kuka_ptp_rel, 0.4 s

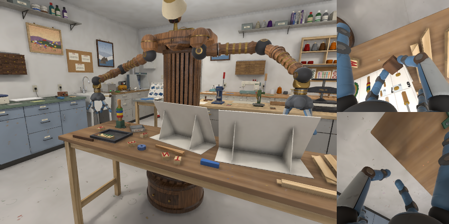R joints 107 76 -112 114 68 -76 12, 391 -607 907, 0 1 -100, 100 2 0, 25, tips 0 -22 179, 146 0 158, 0 22 179, -146 0 158. L joints 102 94 -121 78 101 -60 -93, 329 895 960, 0 1 -100, -41 91 1, 41, tips 0 30 179, 135 0 167, 0 -30 179, -136 0 166. Torso joints 449. Base. Camera 1492 707 1236, -86 -46 -20, -47 88 0

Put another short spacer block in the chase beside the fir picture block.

R: PTP_REL {A1 0.03, A2 0.08, A3 0.09, A4 0.09, A5 0.10, A6 -0.06, A7 0.01}
R: GRIP(24.5)
L: PTP_REL {A1 2.25, A2 7.16, A3 -0.72, A4 21.13, A5 -4.67, A6 3.49, A7 23.32}
L: GRIP(25.6)
L: SET_ring({ring_x 1.7, ring_y 0.0, ring_z 0.6})
SET_torso({t1 -1.2})
